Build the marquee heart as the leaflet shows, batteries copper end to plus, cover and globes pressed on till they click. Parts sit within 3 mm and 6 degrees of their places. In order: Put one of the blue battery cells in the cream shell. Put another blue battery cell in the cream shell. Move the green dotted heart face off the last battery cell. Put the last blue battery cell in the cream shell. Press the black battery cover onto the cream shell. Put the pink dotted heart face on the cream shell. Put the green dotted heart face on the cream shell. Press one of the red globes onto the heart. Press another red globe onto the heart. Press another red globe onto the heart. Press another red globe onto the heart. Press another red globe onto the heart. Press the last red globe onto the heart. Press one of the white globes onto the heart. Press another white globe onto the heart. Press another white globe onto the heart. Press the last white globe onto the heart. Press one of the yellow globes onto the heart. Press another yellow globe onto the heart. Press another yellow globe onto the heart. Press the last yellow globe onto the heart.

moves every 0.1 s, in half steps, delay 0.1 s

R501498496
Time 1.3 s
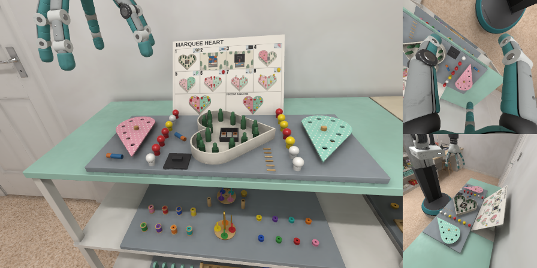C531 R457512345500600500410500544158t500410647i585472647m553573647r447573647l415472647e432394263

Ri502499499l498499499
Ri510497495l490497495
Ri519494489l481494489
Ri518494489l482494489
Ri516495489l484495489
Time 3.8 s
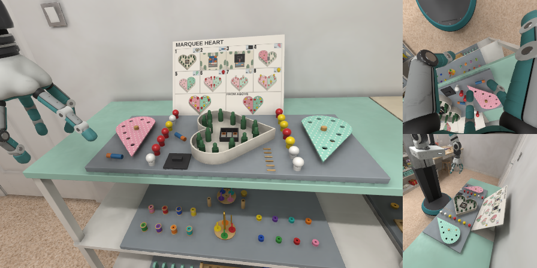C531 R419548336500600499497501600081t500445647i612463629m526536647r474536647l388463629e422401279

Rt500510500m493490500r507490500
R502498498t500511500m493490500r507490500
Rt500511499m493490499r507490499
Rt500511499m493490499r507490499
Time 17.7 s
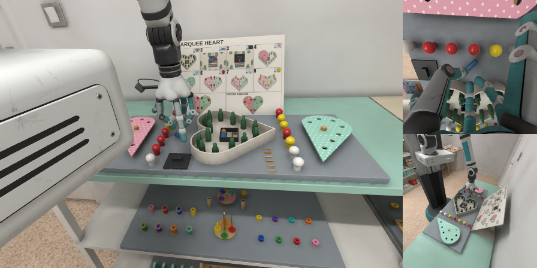C531 R476576395501600500586499551020t500482647i612464630m511515647r489515647l388464630e464424346

R500498498
hold
hold
R503514495500498500500
R503530493500496500500i502499498
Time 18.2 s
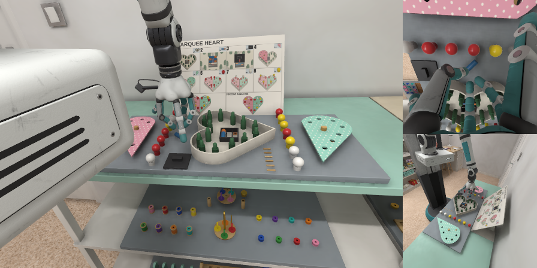C531 R476576395500600500586500551020t500482647i611464631m511515647r489515647l387463629e464424346

R503536495
R502532498
R502526498i501500499
R501522496
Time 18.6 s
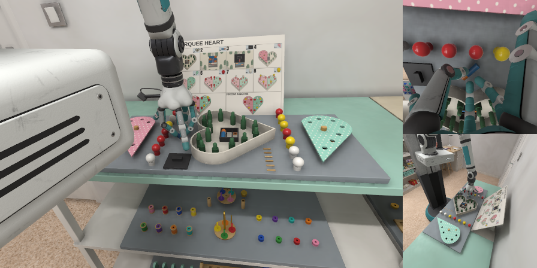C531 R476583394500600500585500553020t500482647i613463629m511515647r489515647l387463629e466429349

R502514498
hold
R500500498
Rt500502500m499498500r502498500
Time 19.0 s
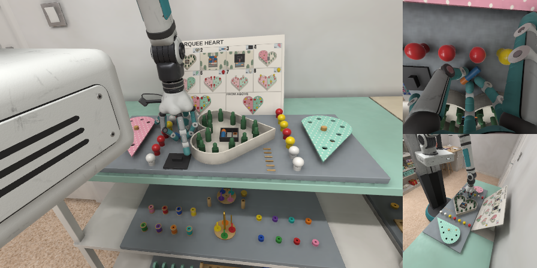C531 R476586394500600500585500552020t500482647i611464631m510515647r489514647l387463629e466432351

Rt500505500m497496500r504496500
hold
Rt500505500m497495500r504495500
Rt500503498i500500499m499498498r503497497l502501502
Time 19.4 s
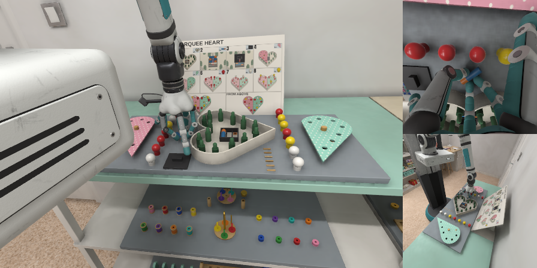C531 R476586394501600500585499552015t500485647i611464631m509512647r490513648l387463629e466432351

Ri498500501r503497497l505502505
Ri497501502l506502505
Ri499500501r501497498l506502505
Ri501500500l503501503
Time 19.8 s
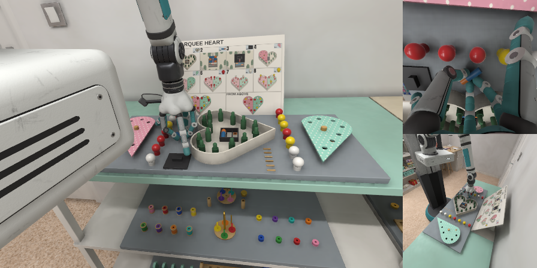C531 R476586394501600500585499553013t500486647i608465634m508512646r491512647l389464631e466432351

Rl504501503
hold
Ri499500501l502501502
Ri497501502l502501501
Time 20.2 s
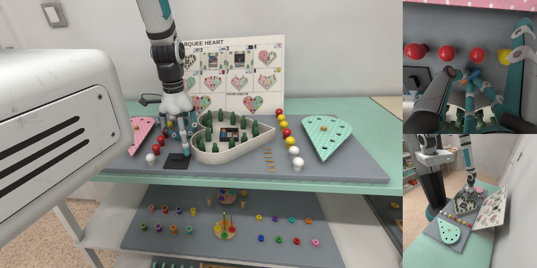C531 R476586394501600500585500553013t500486646i606466635m508512646r491513646l395466636e466432351

hold
R500494498i499500500r500497499l500500499
R500486498500498502500i499500501m500499500l501500500
R504468499500494500500m501499500l499500500
R512448496500484500500r500498499
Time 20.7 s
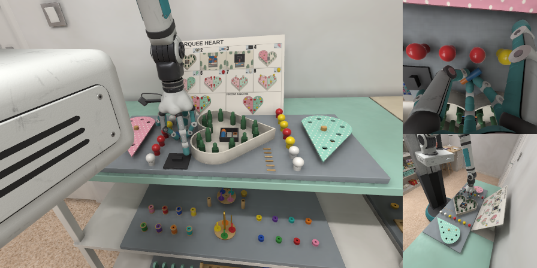C531 R476585394500600500585500553013t500486646i604466636m508512646r491512646l397467637e466431350

R527440494500456500500i501500499
R546444493500426500500i503499498
R553460492500412500500l499500499
R555474492500408500500i500500499l499499499
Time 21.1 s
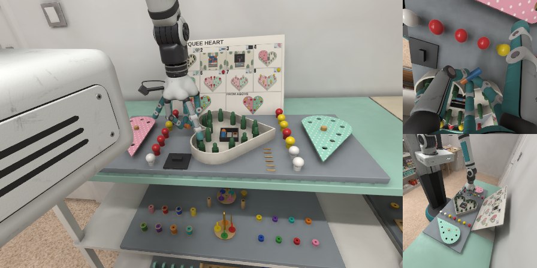C531 R481574394500600500564500577014t500486646i604466636m509512646r491512646l397467637e468423344

R555486492500406500500i500500499
R556490494500406500500i499500500l501500500
R556496494500406498500i499500501l501500500
R555498492500406498500
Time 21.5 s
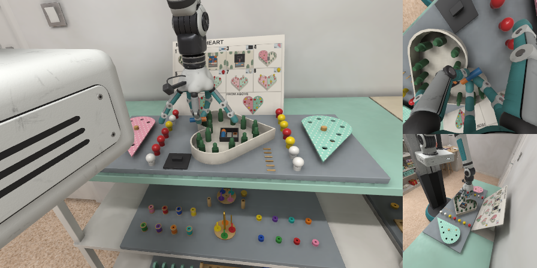C531 R493571393499600500500500600014t500486646i605466635m509512646r491512646l396466637e474422341

R555498490500408498500
R556498494500408500500
R555500492500406500500
R555502492500408498500
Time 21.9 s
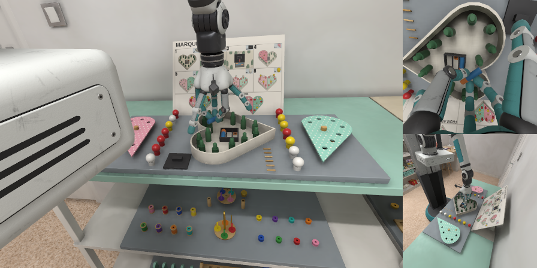C531 R504570391500600500443500582014t500486646i604466637m509512646r491512646l397466637e480423340

R549502493500416498500
R542504494500428500500
R529510494500450500500
R516514496502474500500
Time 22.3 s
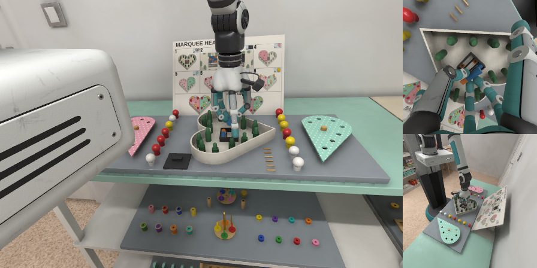C531 R515571390500600500405500531014t500486646i604466637m509512646r491512646l397466637e486426339

R506510497502490498500
hold
hold
hold
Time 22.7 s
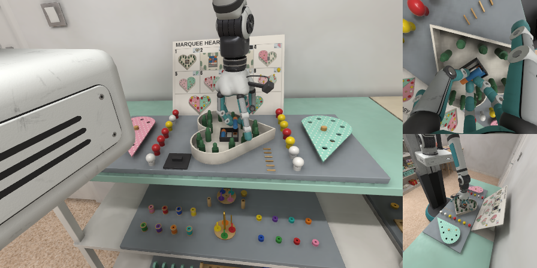C531 R518574390500600500401500513014t500486646i604466637m509512646r491512646l397466637e487428339

R500510500500502500500
R502522502500504500500
R502528500
R502524500
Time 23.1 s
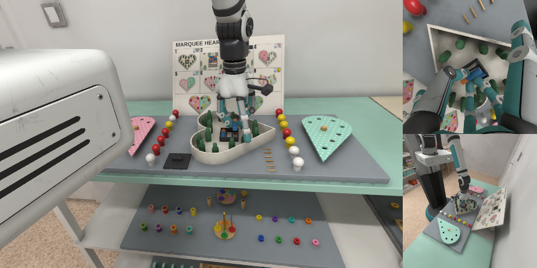C531 R518576390500600500401500515014t500486646i604466637m509512646r491512646l397466637e488430340

R500522498
R500518498
R500510498
R500502498
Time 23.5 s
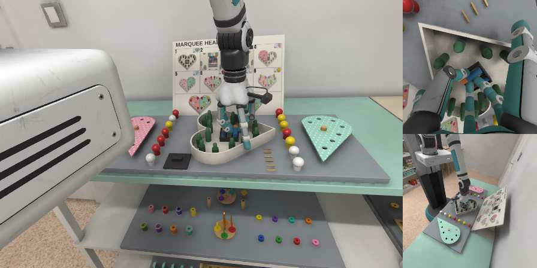C531 R518581390500600500401500515014t500486646i604466637m509512646r491512646l397466637e489433342

Rm500498499r500499500
hold
R500500498500500502500t500502499
Rt500501500m500499500r500499500
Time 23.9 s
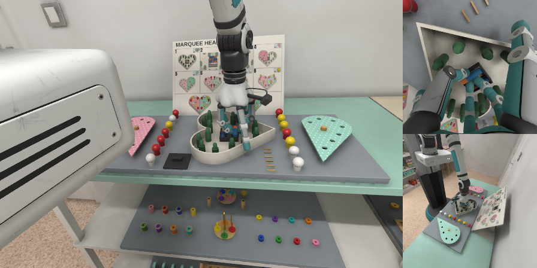C531 R518582390501600500401501515014t500486646i604466637m508512646r490513647l397466637e489434343

Rt500499500m500501500r500500499
R500498498m501501500
Rt500499500m501501500r499501500
Rt500498500m502502500r499502500
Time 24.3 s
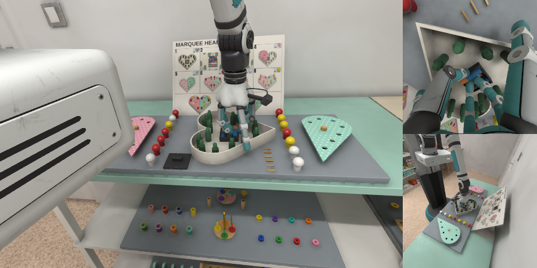C531 R518582390500600500401500515014t500485646i604466637m509512646r491512646l397466637e489434343

Rm501501500
Rt500498500
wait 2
R506470497500504500500t500496500m502503500r498502500
R514442496500514500500t500497500
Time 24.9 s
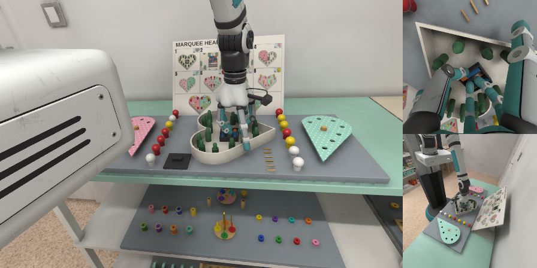C531 R518582390500600500401500515018t500483646i604466637m510514646r490514646l397466637e489434343

R542440494500544500500t500497500i504499497l496499497
R568456492500576500500i506498495l493498495
R584472492500590500500i507498494r500501500l493498495
R586484491500592500500i506498495l494498495
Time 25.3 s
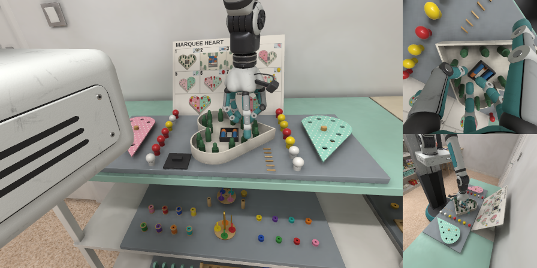C531 R526571390500600500411500545024t500479646i606465635m512516646r488516646l394465634e491428337

R586494491500592500500
R586496493500592500500m501501501
R584498492500592500500i501500499
R584498492500592500500l499500499
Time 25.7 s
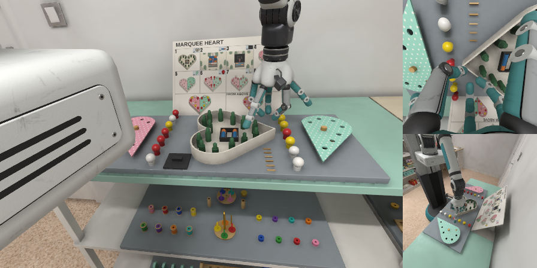C531 R545569388500600500460500592025t500479646i612463630m512517646r488517646l388464630e499433335

R583498490500594500500
R584500492500594500500
R584502492500592498500i502499498
R582504492500590498500
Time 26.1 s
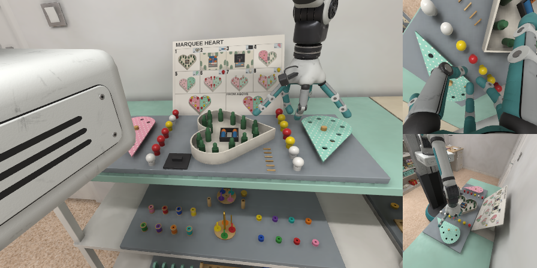C531 R561569387499600500520500598026t500479646i611464631m513517647r488517646l388464629e507441333

R576508493500584500500
R564512493502572500500i501500499
R542518494502548498500
R518520497500522498500
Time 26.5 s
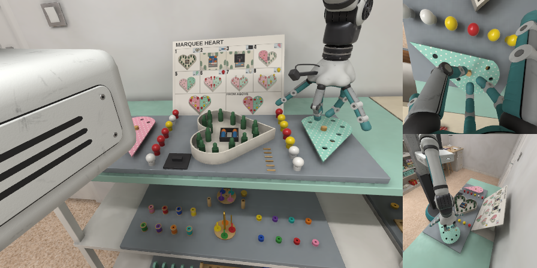C531 R579571385499600500579501562026t500479646i613463629m513517647r488517646l387464629e514452331

R504514497500508498500
Ri502499498
hold
hold
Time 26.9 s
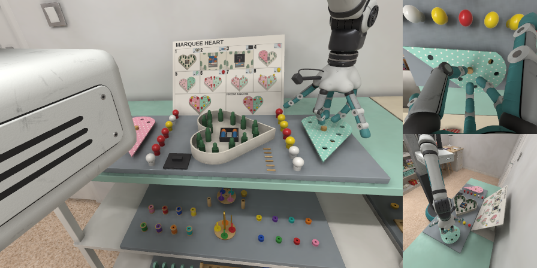C531 R582575385500600500585500552026t500479646i611464631m513517647r488517646l387464629e516456331

Ri501500499
hold
R498498500
R496498501
Ri502499498
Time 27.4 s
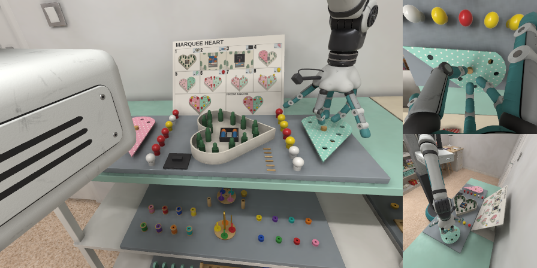C531 R582575385500600500585500553026t500479646i611464631m513517647r488517646l387464629e516456331

hold
hold
R500512498i501500499
R500526498
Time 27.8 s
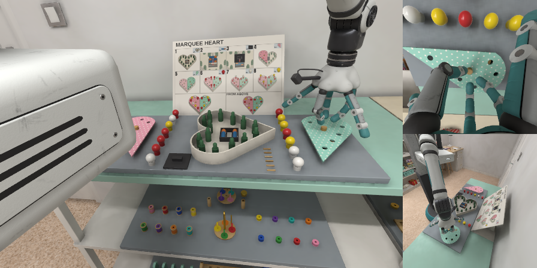C531 R582575385500600500585500553026t500479646i613463629m513517647r488517646l387464629e515455331

R500532498
R500524500
hold
R498500498
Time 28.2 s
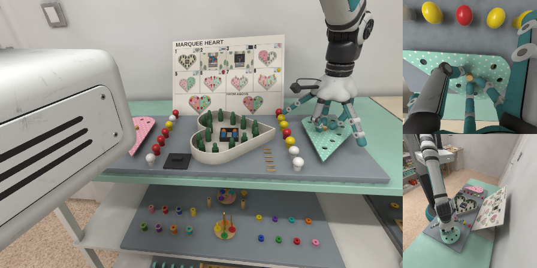C531 R582581386500600500585500553025t500479646i613463629m512517646r488517646l387464629e516460332

R497500496
Rt500501500m499499500r500499500
Rt500504500m497496500r502497500
hold
Rt500504500m497496500r502497500
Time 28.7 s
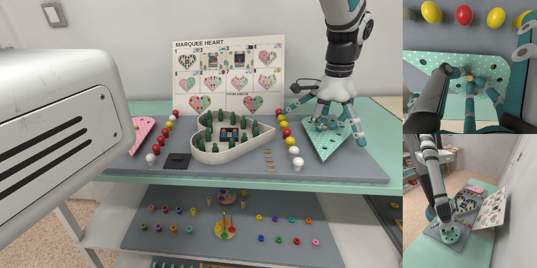C531 R582581385500600500585499553022t500481646i613463629m511516647r489515646l387464629e516460332

Rt500504500m497496500r503497500
Rt500504500m500501500r502497500
Rt500504500r503497500
Rt500499500r503496500
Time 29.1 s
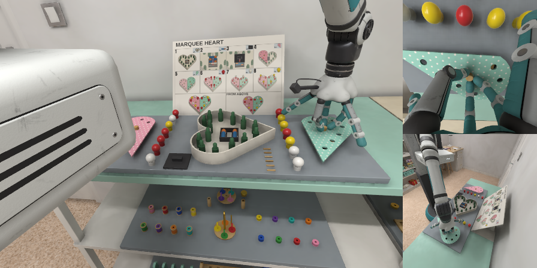C531 R582581385500600500585500553014t500485647i613463629m509513647r491512646l387464629e516460332

Rt500501499i499500501m499498499r501499499
Rt500505497i497501503m497495498r502497497l503501503
Rt500509495i494502505m495493496r503496496l506502505
Rt500508496i494502506m496494497
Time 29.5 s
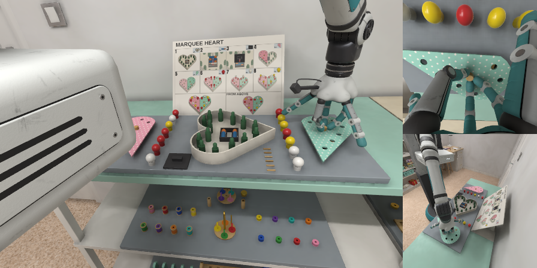C531 R582581385500600500585500553013t500485646i613463629m509512646r492512646l388464629e516460332

Ri494502505l506502505
Rt500506497i494502505l506502505
Ri494502505l506502505
Ri494502505r502495498l506502504
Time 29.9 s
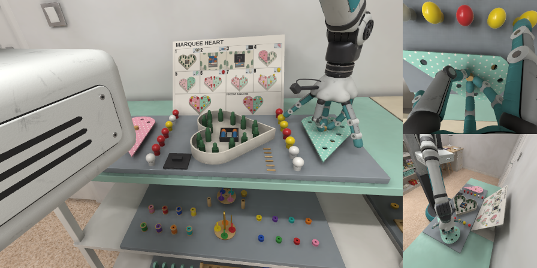C531 R582581385500600500585500553011t500487646i604466636m508511646r492511646l396466636e516460332

Ri495502504l506502504
R498496498500498500500i498501502l507502504
R498482488500486500500l507502504
R496468476500470500500l507502504
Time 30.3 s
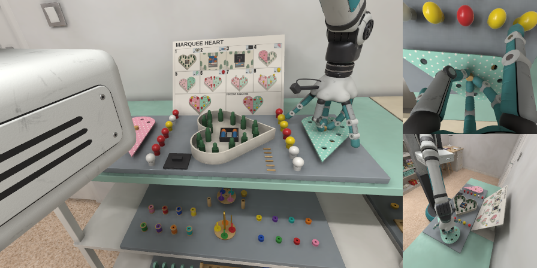C531 R582581385500600500584500554011t500487646i599468640m508511646r492511646l403469641e516460332

R498466456500446500500l507502504
R495478438500426500500
R494488430500416500500
R494494430500414500500
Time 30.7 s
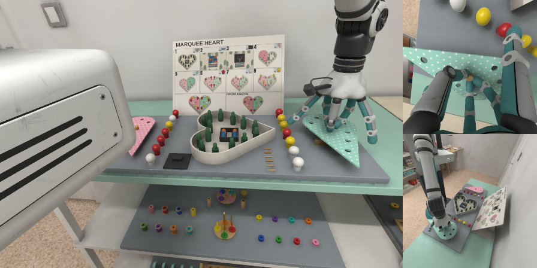C531 R581576377500600500559500581011t500487646i598469641m508511646r492511646l410470645e516451328

R494498432500414500500
R494502430498414500500
R494508430498414500500
R494516434500418500500
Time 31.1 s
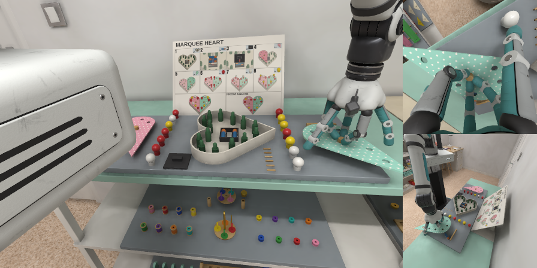C531 R580576360500600500491500600011t500487646i598469641m508511646r492511646l411471645e517443321

R494530446500432500500
R496540460500450500500
R497536478498474500500
R497526492
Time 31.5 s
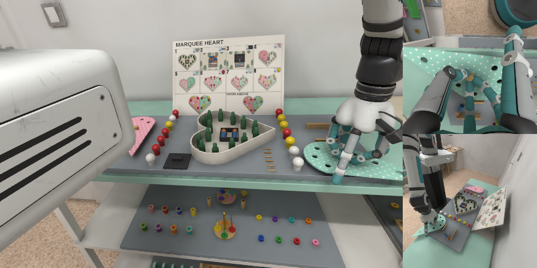C531 R579582350500600500451499587011t500487646i598469641m508511646r492511646l411471645e520443317

R498510500500498498500
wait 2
Rt500505498i501499499m499496498r502497498
R498498498t500502499i501500500m500499499r501499499
Rt500499500m500501500r500501500
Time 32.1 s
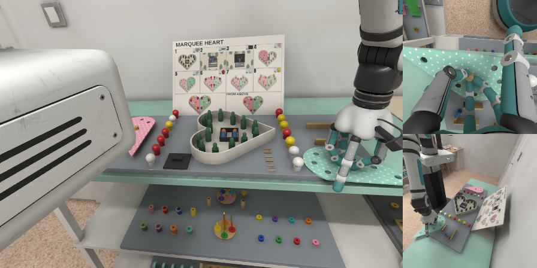C531 R579585349500600500447500585011t500486646i598469641m508511646r492511646l411471645e521445317

Rm500501500
Rt500499500m500501500r499501500
Rt500499500i499500501m501501500
Rt500497500i500500501m502502500r498503500
Rt500495500i499500501m503503500r497504500
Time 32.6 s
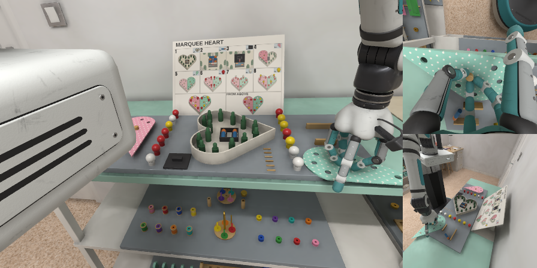C531 R579585349500600500447500585014t500485646i598469641m508513646r491512646l411471645e521445317

Rt500494500i499500500
Ri499500500m501502500
Rt500497500i501500500r499501500
Rt500499500
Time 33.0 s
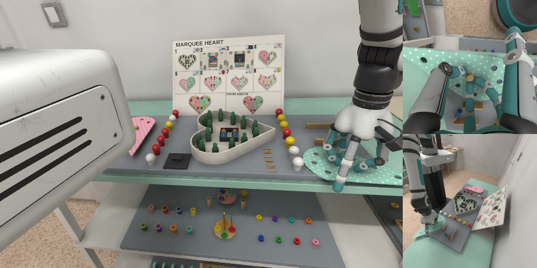C531 R579585349500600500447500585024t500479646i597469642m511516646r488516646l411471645e521445317

Rt500501500
Rt500502500
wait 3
R498470500500502500500t500502501i515495488m500499501r501499501l476492484
R501444504500510500500t500501500i514495489m500499500r501499500l477493484
R505442519500540500500t500500501i513495489m501500501r500500501l480494485
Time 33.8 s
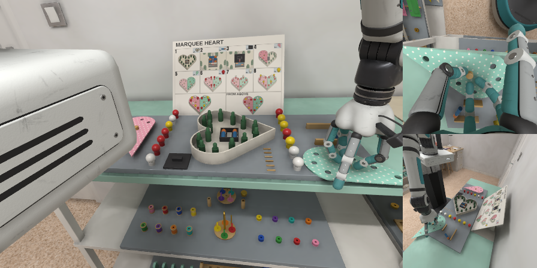C531 R579584349500600500448500585023t500481646i600468640m511516646r488516646l407470644e520444317

R511458533500572500500t500501500i505498495m500499500r501500500
R514474542500586500500t500504499i501499499m498497499r502497499l499499499
R514484542500588500500t500501500i501500499m500499500r501499500l498499499
R514490542502590500500i502499498
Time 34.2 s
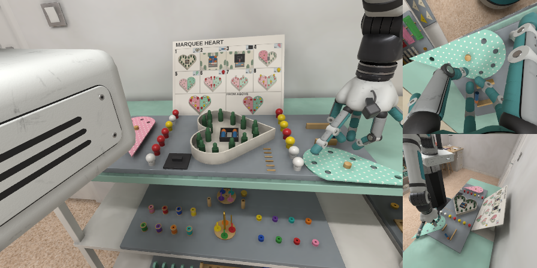C531 R582574357500600500498500600019t500483646i611464631m510514646r489515646l388464630e518441318

R514492542502590500500
R512496541500590500500
R514496540500588500500i501500499
R514498540502588500500
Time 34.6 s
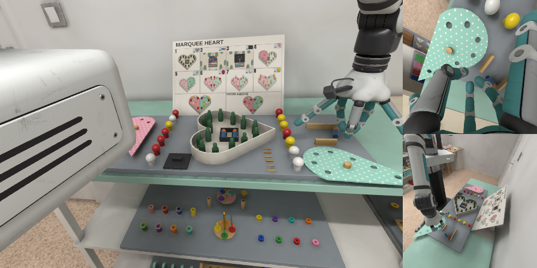C531 R585573366500600499560501580019t500482647i613463629m511514646r489515647l387463629e518446322

R514498540502590500500
R514498542500590500500
R514500542500588500500i502499498
R512500543502588500500
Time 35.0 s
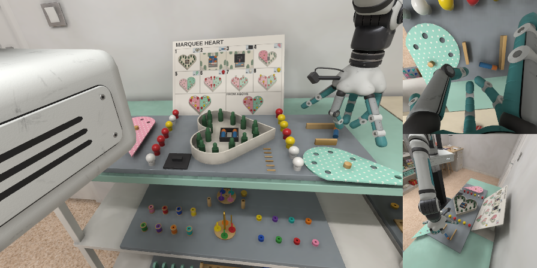C531 R589573376500600500597501525020t500482647i611464631m511514646r489515647l387463629e519453326

R512500541502588500500
R511502535500580500500i501500499
R510506529500568498500
R507510521500544498500
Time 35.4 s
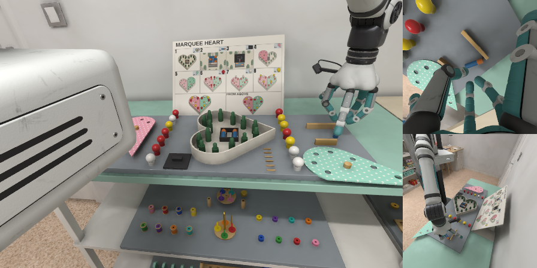C531 R592574384499600500594501465020t500482647i613463629m511514646r489515647l387463629e519463329

R501512510502524500500
R498508502
R500500498
hold
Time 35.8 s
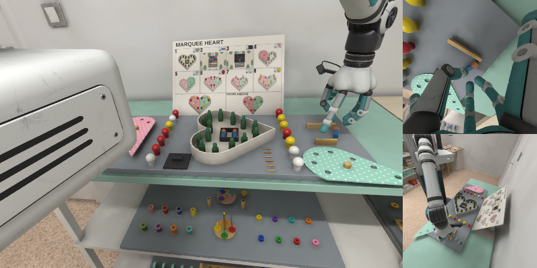C531 R593576386500600500587501450020t500482647i613463629m511514646r489515647l387463629e519469330

hold
R498514498
R498530500500502500500
R498536500
R500530498
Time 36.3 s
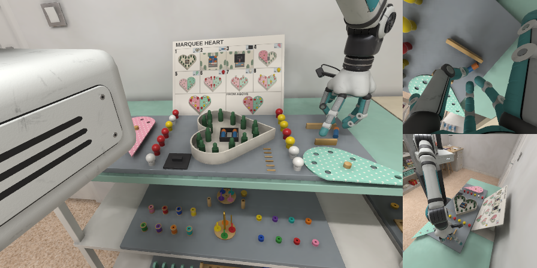C531 R593579386499600500586501450020t500482647i613463629m511514646r489515647l387463629e520472330

R497526496500500498500
R498522498
R498512500
hold
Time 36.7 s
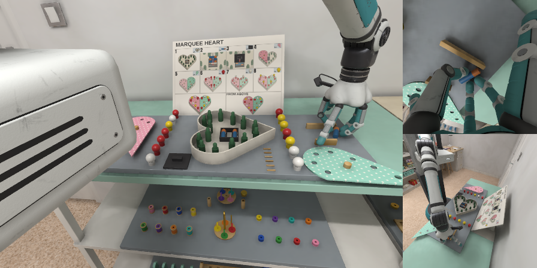C531 R593586386500600500586500449020t500482647i613463629m511514646r489515647l387463629e520478331

hold
Rt500503500m498498500r502497500
Rt500505500m497497500r503496500
hold
Rt500505500m497496500r504495500
